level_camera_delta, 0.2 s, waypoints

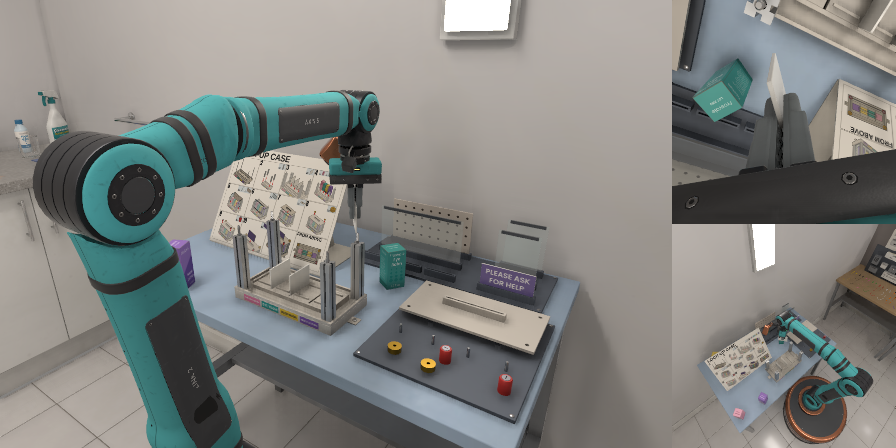R 39 356 962, 0 100 0, -100 0 -5, 2. Base. Camera 1377, 0 37 93, 100 1 0

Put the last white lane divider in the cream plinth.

R425549434501564501498 B501501500
